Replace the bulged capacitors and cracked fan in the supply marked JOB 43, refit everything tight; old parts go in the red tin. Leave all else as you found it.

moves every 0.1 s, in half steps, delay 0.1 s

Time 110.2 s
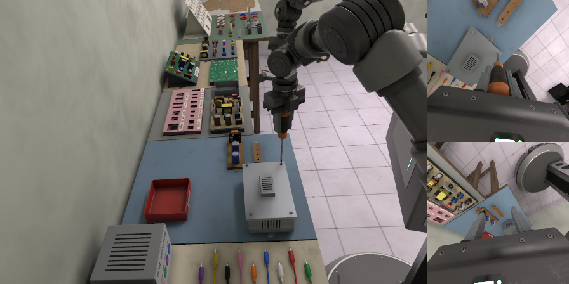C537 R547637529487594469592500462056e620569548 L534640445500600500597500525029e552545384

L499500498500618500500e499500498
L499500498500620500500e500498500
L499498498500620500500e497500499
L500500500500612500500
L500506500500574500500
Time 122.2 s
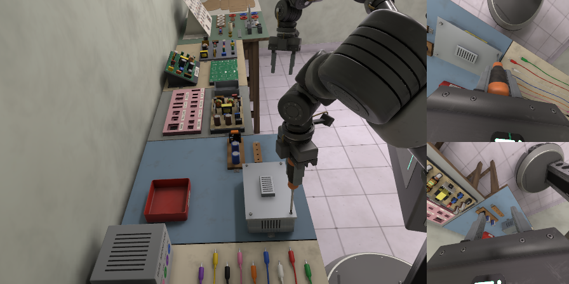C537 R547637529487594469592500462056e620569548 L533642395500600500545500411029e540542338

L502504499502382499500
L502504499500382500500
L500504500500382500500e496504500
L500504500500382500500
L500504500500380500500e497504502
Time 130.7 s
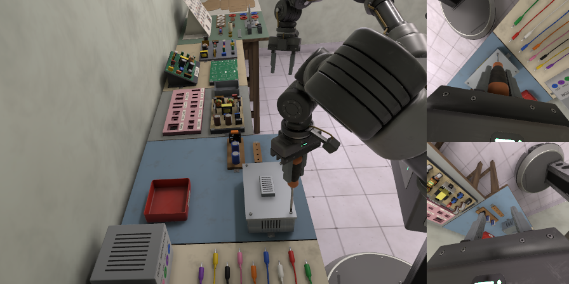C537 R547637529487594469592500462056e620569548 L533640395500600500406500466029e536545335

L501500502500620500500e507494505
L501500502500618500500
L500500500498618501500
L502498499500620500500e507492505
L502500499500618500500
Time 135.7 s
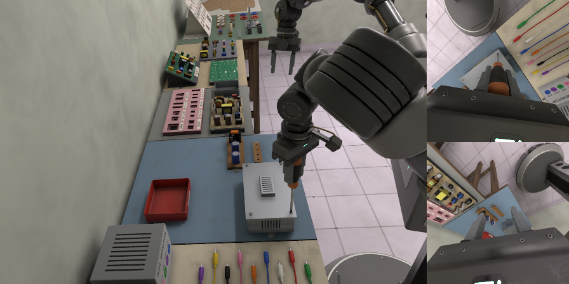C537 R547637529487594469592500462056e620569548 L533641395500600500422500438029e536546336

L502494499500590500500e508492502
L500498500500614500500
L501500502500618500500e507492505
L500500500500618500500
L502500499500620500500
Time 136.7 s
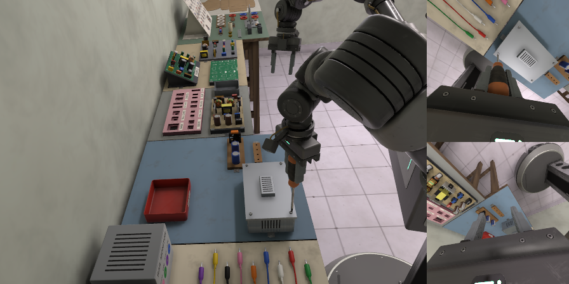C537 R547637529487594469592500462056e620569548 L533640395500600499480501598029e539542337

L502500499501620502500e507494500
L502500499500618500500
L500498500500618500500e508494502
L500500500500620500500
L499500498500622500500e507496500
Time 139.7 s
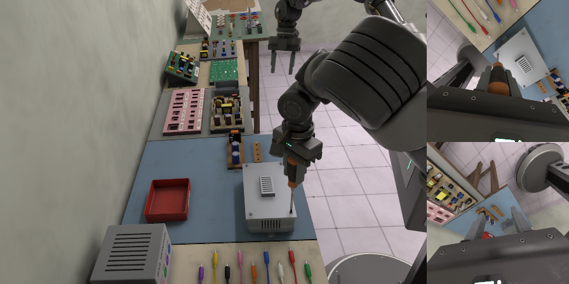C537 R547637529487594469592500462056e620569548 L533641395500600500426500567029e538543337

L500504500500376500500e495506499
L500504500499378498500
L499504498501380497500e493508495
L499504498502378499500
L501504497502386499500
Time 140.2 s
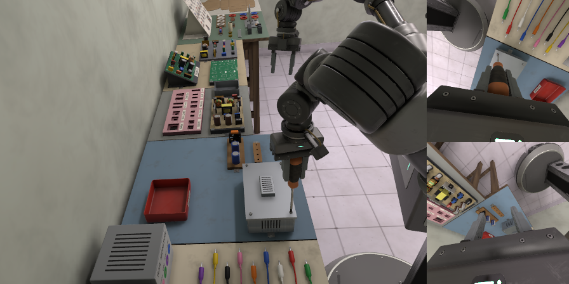C537 R547637529487594469592500462056e620569548 L533641395500600500406500466029e537545336

L502504499500424500500e495504499
hold
hold
hold
L499498498
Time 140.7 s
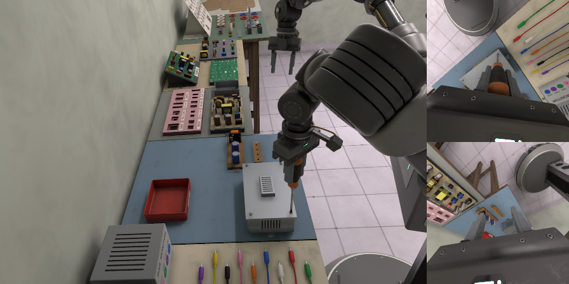C537 R547637529487594469592500462056e620569548 L533641395500600500422500438029e536545336

L499492498501506497500
L500490500499546498500
L503494501500590500500e509492504
L503498501501614502500
L500500500500618500500e508492502
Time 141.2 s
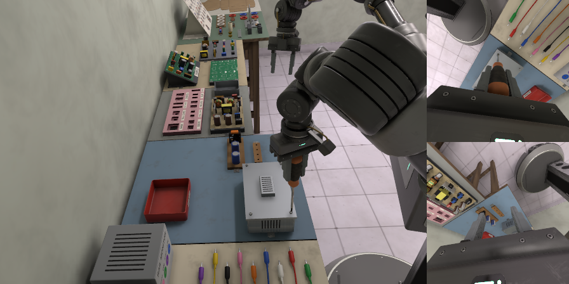C537 R547637529487594469592500462056e620569548 L533640395500600500401500487029e538544336

L500500500500618500500
L500500500500620500500
L500500500500620500500e506494503
L500500500500620500500
L502498499501618502500e508492502
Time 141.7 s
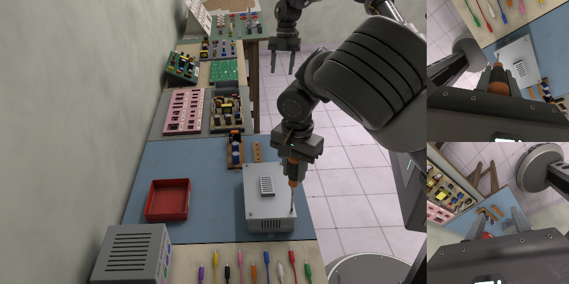C537 R547637529487594469592500462056e620569548 L533640395500600499442501581029e539543337

L502500499501618502500
L502500499500620500500e506494503
L500500500500620500500
L500498500500618500500e507494500
L500500500500618500500
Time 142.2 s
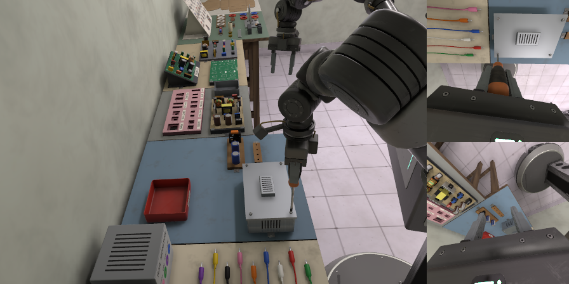C537 R547637529487594469592500462056e620569548 L533640395500600500543500590029e540541337

L502500499500620500500e507494500
L501500497500618500500
L499498498500618500500
L500498500500618500500e505496501
L500500500500618500500
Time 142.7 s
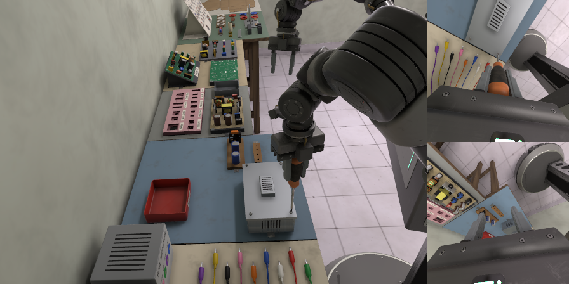C537 R547637529487594469592500462056e620569548 L533640395500600500600500504029e541540337

L500500500500618500500e507494500
L499500498500620500500
L499500498500612500500
L500506500500570500500
L500510500500520500500e499500505
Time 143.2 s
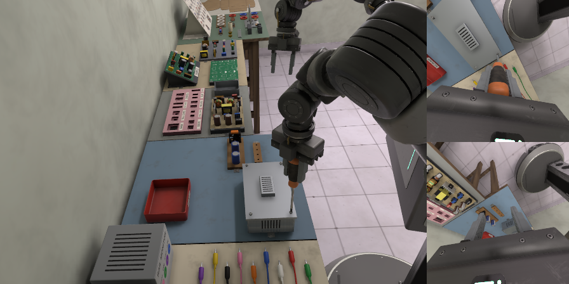C537 R547637529487594469592500462056e620569548 L533641395500600500562500422029e542540338

L500508500500458500500e499500505
L502504499500408500500e497502502
L500504500500384500500
L500504500500378500500e494506501
L500504500500378500500
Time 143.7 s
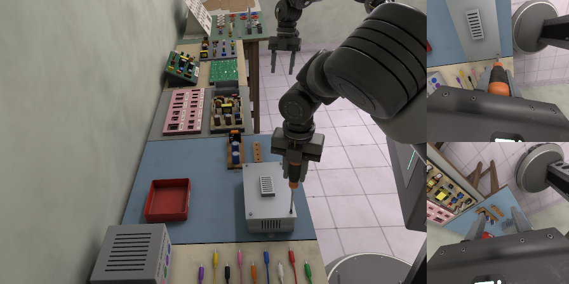C537 R547637529487594469592500462056e620569548 L533641395499600500598501482029e541540338

L500504500500378500500e496504500
L499504498500378500500
L499504498500378500500e496504500
L500504500500378500500
L500504500500378500500e495504503
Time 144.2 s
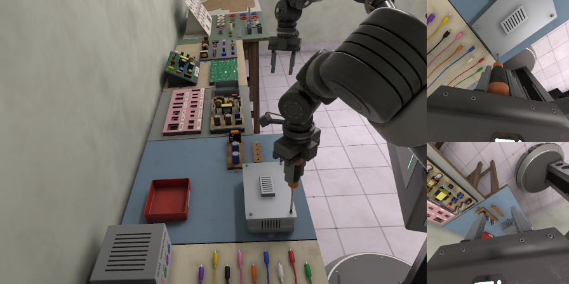C537 R547637529487594469592500462056e620569548 L533641395499600500570500571029e540541338

L500504500500378500500
L499504498500380500500e494504501
L499504498500378500500
L499504498499378498500e495506499
L500504500499380498500
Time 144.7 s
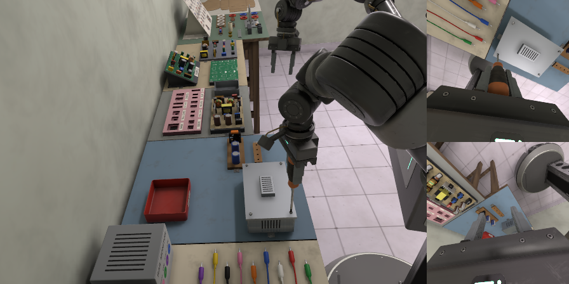C537 R547637529487594469592500462056e620569548 L533641395500600500460500591029e539543337

L500504500500380500500e494504501
L502504499500380500500
L501504497502380499500e494506497
L499504498501380497500
L499504498501378497500e494508497
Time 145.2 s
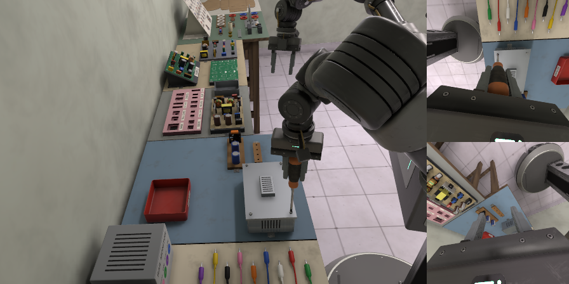C537 R547637529487594469592500462056e620569548 L533641395500600500402500519029e538543337

L500504500499376498500
L502504499500386500500
L502504499500428500500e495504499
L499504498502470499500
hold
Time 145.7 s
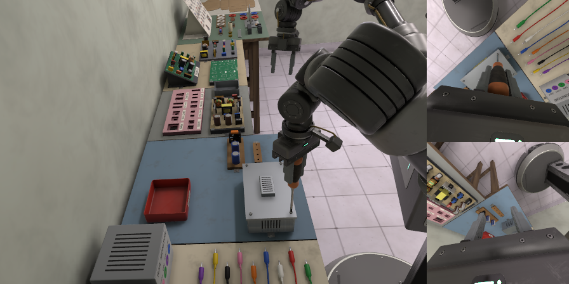C537 R547637529487594469592500462056e620569548 L533641395500600500422500438029e537544336

L500504500
hold
L500498500
L500492500500506500500
L500490500500542500500
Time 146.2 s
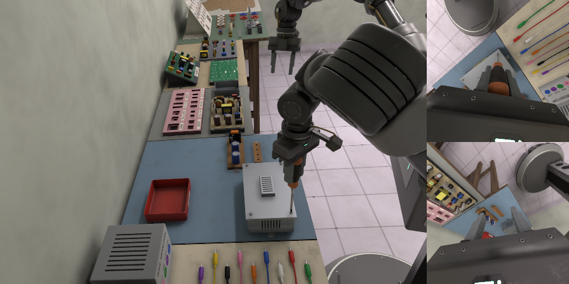C537 R547637529487594469592500462056e620569548 L533640395500600500421500439029e537544336

L502494499500582500500e508492502
L502498499500606500500
L501500502500610500500e507494505
L500500500500608500500
L500500500498610501500
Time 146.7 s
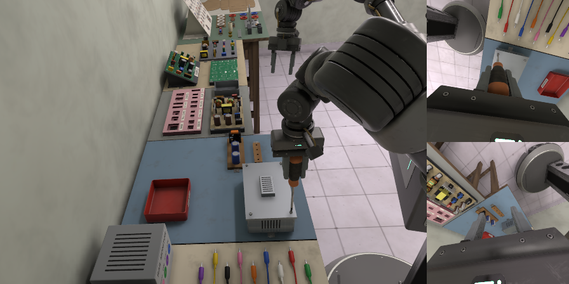C537 R547637529487594469592500462056e620569548 L533640395500600500402500522029e539543336

L502500499500608500500e507494505
L502500499500610500500
L500498500500610500500
L500500500500610500500e506494503
L500500500500610500500
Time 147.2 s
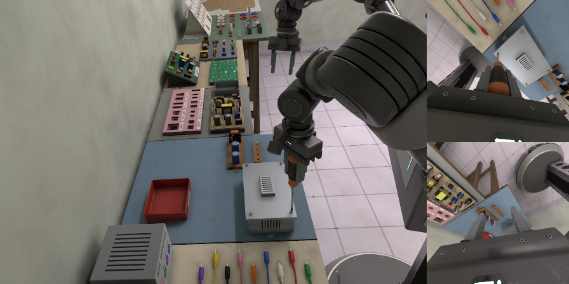C537 R547637529487594469592500462056e620569548 L533640395500600499465501594029e540542337

L502500499501610502500
L502500499500610500500e505494501
L500500500500610500500
L500500500500610500500
L500500500500602500500e504496500
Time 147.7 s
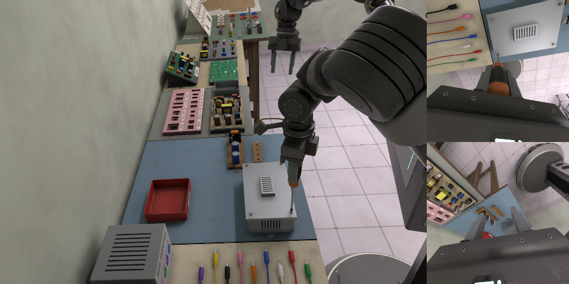C537 R547637529487594469592500462056e620569548 L533640395500600500559500580029e541541338

L499504498500564500500
L500508500500518500500
L502508499500460500500
L500504500500416500500e497504502
L500504500500392500500
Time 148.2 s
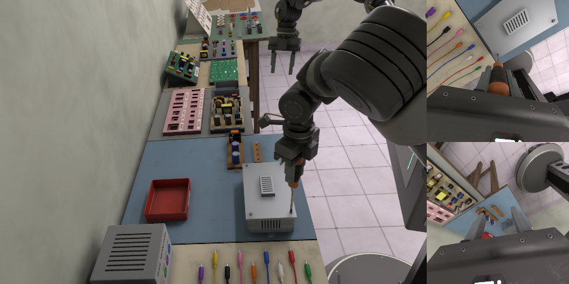C537 R547637529487594469592500462056e620569548 L533641395499600500559501581029e541541338

L500504500499388498500e494504501
L499504498499388498500
L499504498500388500500e493506500
L502504499500386500500
L500504500500388500500e496504500
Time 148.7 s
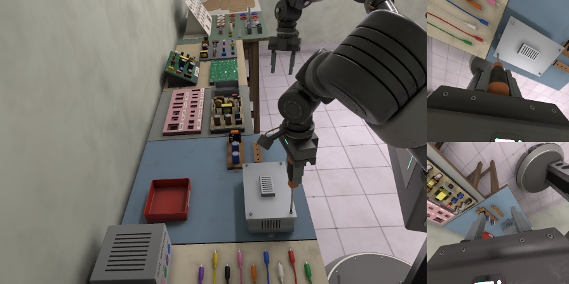C537 R547637529487594469592500462056e620569548 L533641395499600500464500593029e539542338

L499504498499388498500
L499504498501388497500e493506500
L500504500500388500500
L502504499500396500500
L500504500500432500500
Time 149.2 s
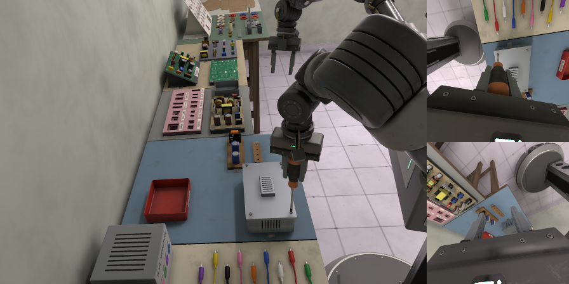C537 R547637529487594469592500462056e620569548 L533641395500600500402500521029e538543337

L499504498499472498500
hold
hold
L502494499500500500500
L502480499e517488493
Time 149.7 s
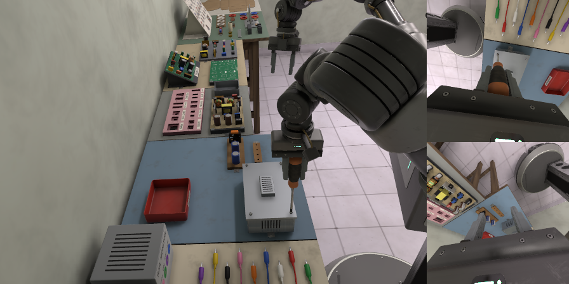C537 R547637529487594469592500462056e620569548 L533641395500600500400500509029e538543337

L499460498e527480487
L498446497e531476482
L491448484e526480473
L479460468e520488463
L465476446
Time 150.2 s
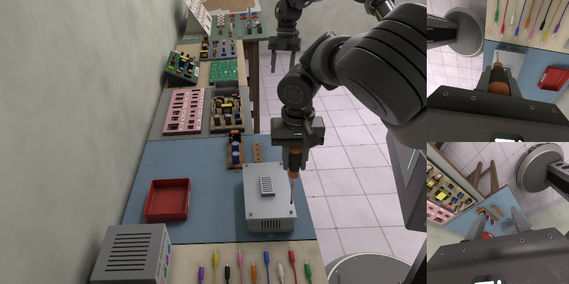C537 R547637530487594469592500462056e620569548 L531629392500600500400500510029e544539331

L454488432e490518439
L452494428e485524437
L457498433e487526445
L469500451e489522460
L481498472e491516475
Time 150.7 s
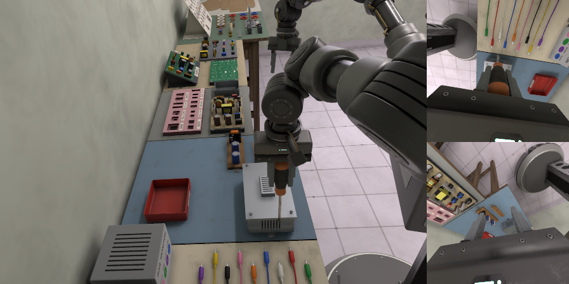C537 R547637529487594469592500462056e620569548 L520628375501600500400501509029e542544316

L490498487
hold
hold
hold
B500500505
B500500518
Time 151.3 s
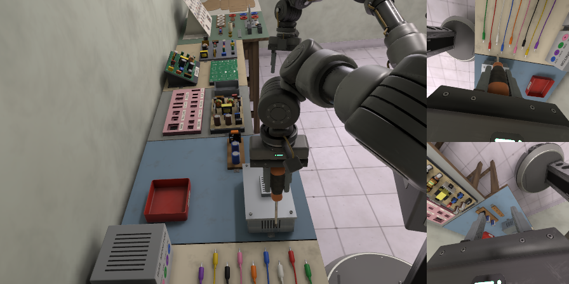C537 R547637529487594469592500462056e620569548 L519628373500600500400500509029e542545315

R499500498 B500500537
L500500496 B500500552
R496498493 B500500559
B500500556
B500500545
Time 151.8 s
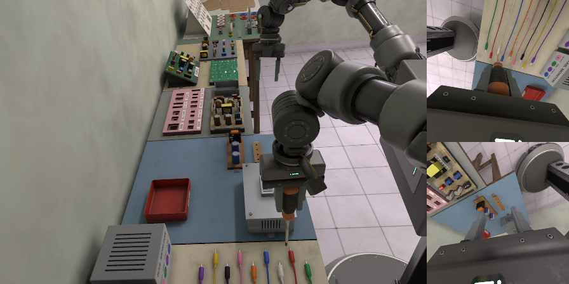C537 R527637513492594467597500477056e593569543 L524628355500600500400500493029e558545299

B500500528
R503502505
R504500507 L500498504
hold
hold
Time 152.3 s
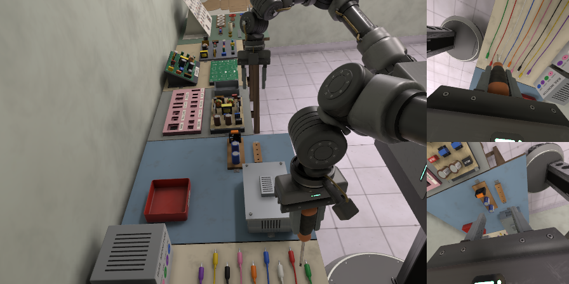C537 R519637506495594467599500484056e586569541 L528628347500600500401500486029e563545296

R499500498
hold
hold
hold
hold
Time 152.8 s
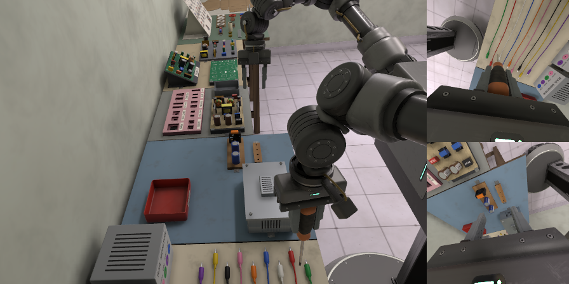C537 R519637506494594467599500484056e586569541 L528628348500600500401500486029e563545296

R501498502
R503498505500502500500
R507496512500504500500
R510496517499508503500
R513496523499510503500e528500512
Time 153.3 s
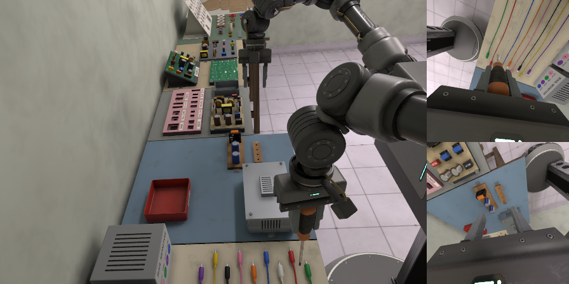C537 R520636508493594467598501481056e589570542 L528628347500600500401500486029e563545296

R516496528499510503500e531498510
R518494531499512503500e535500512
R521494532498514504500e539506517
R524496534497514502500e542508517
R525500536495516503500e545514518
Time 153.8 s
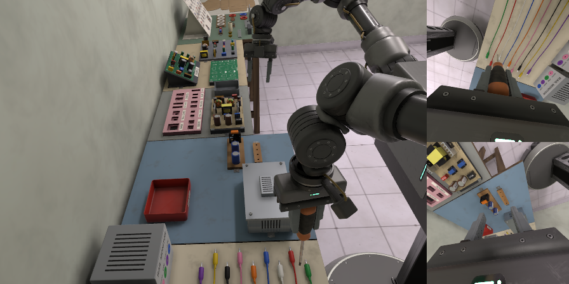C537 R525635516487593466595503470056e598571546 L528628347500600500401500486029e563545296

R527502535495516503500e550518520
R531504533493518504500e551524521
R531508530492518502500e551528521
R529514527490518503500e549534521
R527518519488516503500e546540520
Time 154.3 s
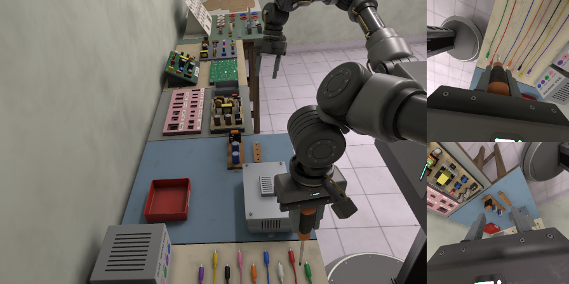C537 R533637525478590462589503455056e612578552 L528628348500600500401500486029e563545296

R526522513488514503500e541546520
R522526506485514502500e537552520
R519528496483512503500e532558519
R513532486482510501500e523562517
R505532476482506501500e511566515
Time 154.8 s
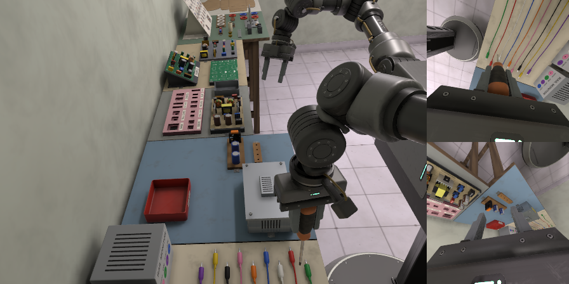C537 R538644525471583453583498445056e621592557 L528628348500600500401500486029e563545296

R500532468482504501500e505566513
R494530457482500501500e498564513
R491528448484498500500e483562507
R486524439484496500500e472564507
R480518433485492502500
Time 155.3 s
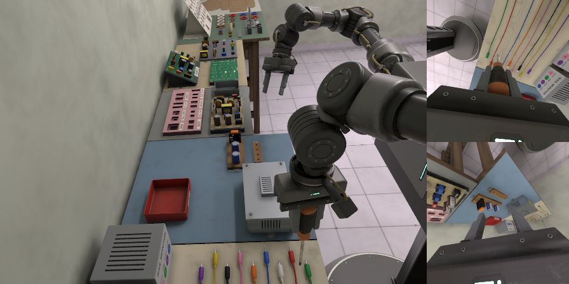C537 R537651515470576442583490445056e620606559 L528628348500600500401500486029e563545296

R479512427487488501500e456552500
R479510422488488500500e448546498
R477500419491486501500e441532494
R480498417496484500500e437522490
R483492418498482501500e433512488
